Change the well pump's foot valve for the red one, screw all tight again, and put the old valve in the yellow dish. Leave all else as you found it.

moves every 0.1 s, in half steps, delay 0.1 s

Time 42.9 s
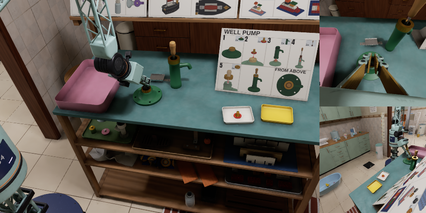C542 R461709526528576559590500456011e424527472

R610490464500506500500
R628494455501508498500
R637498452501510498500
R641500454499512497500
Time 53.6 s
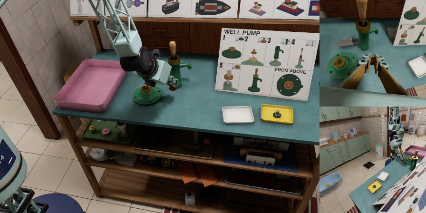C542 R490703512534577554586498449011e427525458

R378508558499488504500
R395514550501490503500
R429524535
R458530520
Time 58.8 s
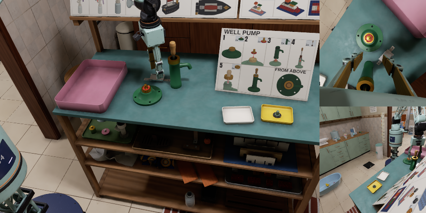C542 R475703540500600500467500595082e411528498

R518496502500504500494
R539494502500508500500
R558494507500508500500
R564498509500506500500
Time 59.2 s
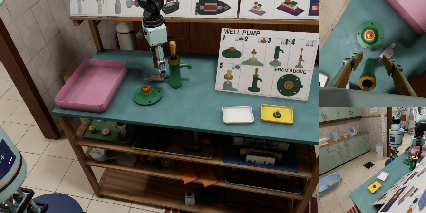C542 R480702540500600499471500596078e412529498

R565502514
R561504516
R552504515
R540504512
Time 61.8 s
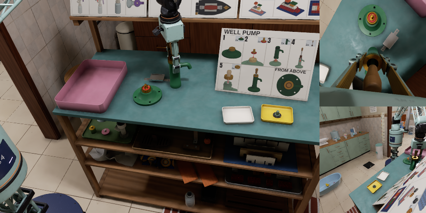C542 R497701544499600499473500596055e420540497

R481418492499510497500
R471422486498512499500
R459432482500514500500
R452448478499516502500
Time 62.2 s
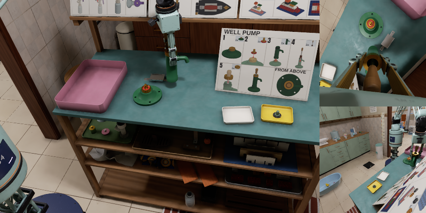C542 R493688542501600500480500598055e414529494

R445454474499518502500
R444456475499518502500
R441464473499516502500
R441468473498514503500
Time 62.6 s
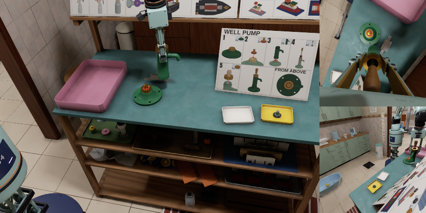C542 R483680537501600501492500600055e406517490

R441476473498514503500
R443480474498514503500
R441488473498510503500
R444490475499508502500
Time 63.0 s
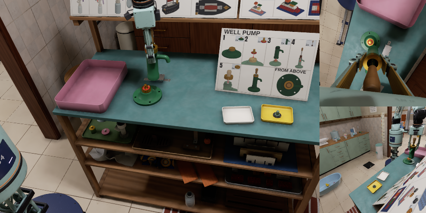C542 R471677532501600500502500600055e399508487

R452498478
R465502484
R479506491
R492508497
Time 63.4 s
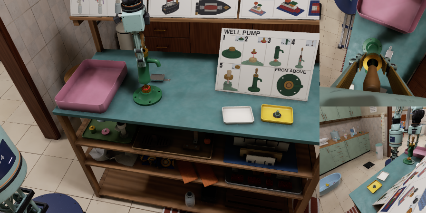C542 R461678527501600500506499600055e395504486

R497504498
hold
hold
hold
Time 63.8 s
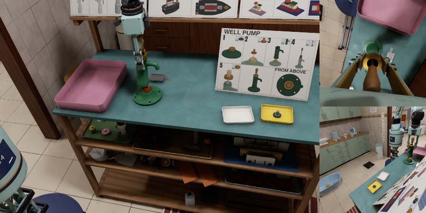C542 R460681527500600500506500600055e396505486

hold
hold
R503496499
R508504498
R511510498
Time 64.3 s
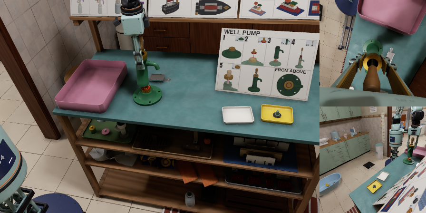C542 R460681527500600500506500600055e396505486

R511512498
R508508498
R507504500
R503498499
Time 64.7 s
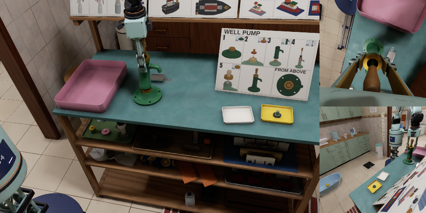C542 R462685527500600500506500600055e399509487

hold
hold
hold
hold
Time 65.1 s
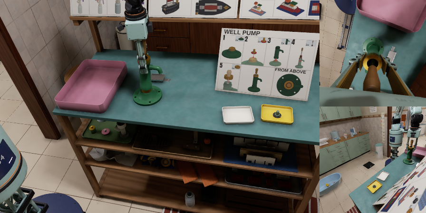C542 R463686526500600500506500600055e400509487

hold
R500494500498506499500
R500498500498512499500
R499500497500518500500
R498498496501524498500
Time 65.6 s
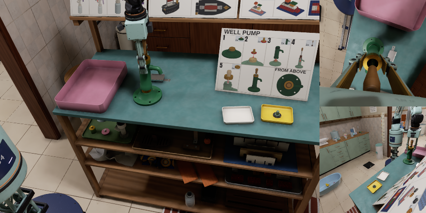C542 R463687527500600499510501599055e400510488

R495496497501528498500
R493494500500528500500
R489494502499524502500
R488494504500520500500
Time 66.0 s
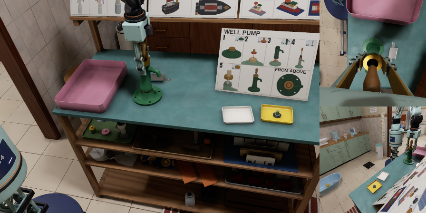C542 R462688526500600500529500596055e400510488

R487492506500516500500
R489494502500510500500
hold
R498492499
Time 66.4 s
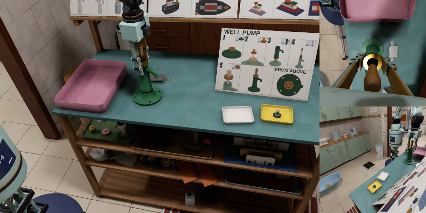C542 R460689527501600499540501592055e399510489

R500494500
R500498500
hold
hold
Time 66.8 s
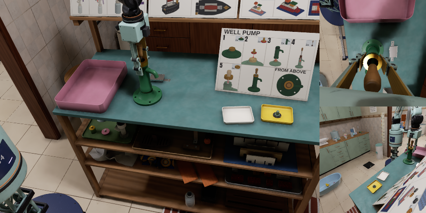C542 R460689527500600500540500592055e399510489

R500498500500520500500
R500498500500542500500
R500498500500556500500
R500506500500558500540
R500506500500538500540
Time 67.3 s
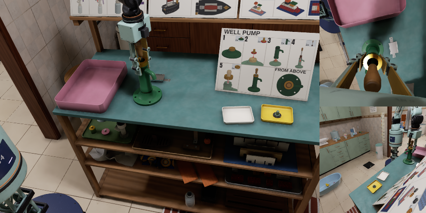C542 R460689527500600500561500579055e399510489

R501506498500514500540
R499506497500500500540
R498502499500498500540
R500500500500500500528
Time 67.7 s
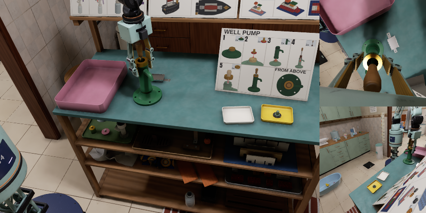C542 R460690527500600500574500567082e400510489

hold
R500500500
R499500497
R508504484
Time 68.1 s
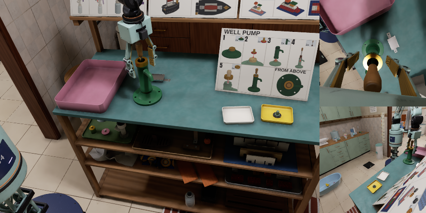C542 R460690527500600500574500567110e400510489

R520508465
R529508442
R526504424
R498500408
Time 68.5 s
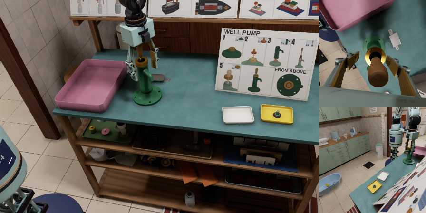C542 R463691521500600499574500567110e403511486

R464500402
R430500413
R410498433
R396498472
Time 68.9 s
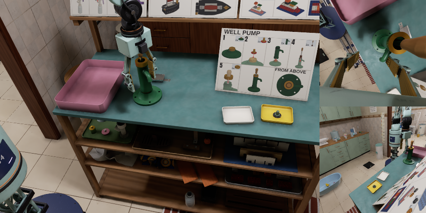C542 R458691502501600501574499567111e403506475

R391498512
R402500550
R418500573
R444502595
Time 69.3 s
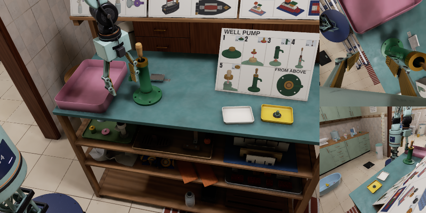C542 R437691502502600501574498567110e393499478

R475502608
R518502608
R554502596
R587502574
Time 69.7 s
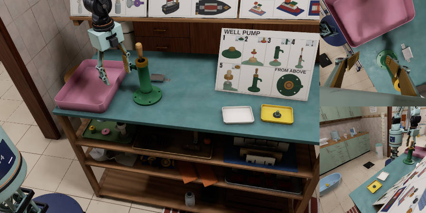C542 R431691522502600498574500567110e387501492

R602502548
R607502506
R601502463
R588500429
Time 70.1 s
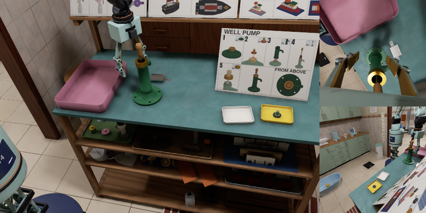C542 R450692532499600498574502567110e396510494

R572500413
R536500399
R498500391
R457498398
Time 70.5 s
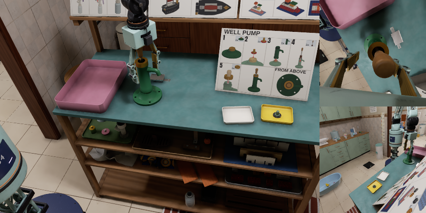C542 R464692516499600500574501567110e405511483

R428500417
R403498448
R390500478
R395500522
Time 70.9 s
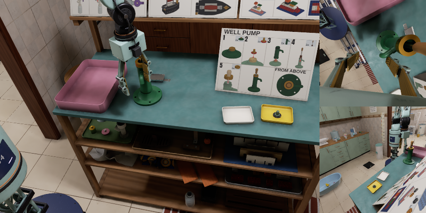C542 R451692499501600501574498567110e400503474

R408500559
R427502586
R448502597
R488502605
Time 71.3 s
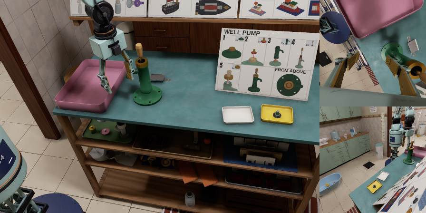C542 R432692508502600500574499567110e391499483

R529502605
R567502592
R588502570
R602502531
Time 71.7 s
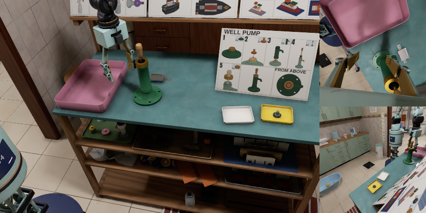C542 R436692528501600498574501567110e389505494

R610502493
R600502453
R583500428
R559500407
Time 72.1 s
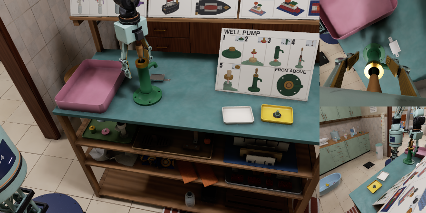C542 R456692529498600498574502567110e400512492

R532500394
R488500394
R448500404
R414498424
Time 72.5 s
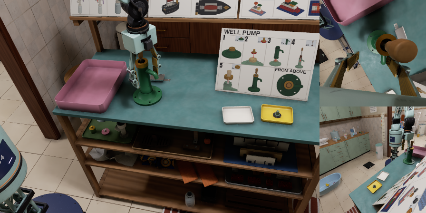C542 R463693509499600501574500567110e405510479

R398498447
R395500493
R398502535
R411500570
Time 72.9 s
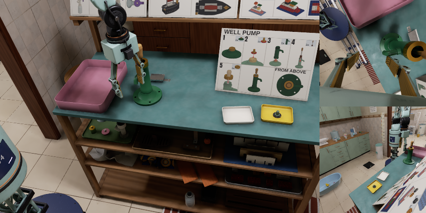C542 R444693498502600501574498567111e398501475

R428502584
R464502598
R499502607
R540502603
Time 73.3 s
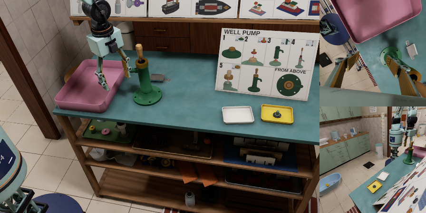C542 R430693514502600499574499567110e389500487

R570502587
R597502557
R609502527
R608502482
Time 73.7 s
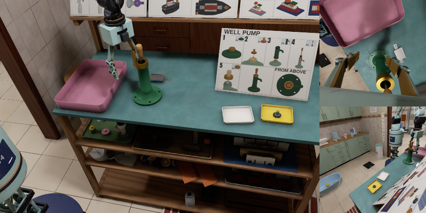C542 R442693532500600497574502567110e392508496

R593502449
R571502436
R550500442
R530500458
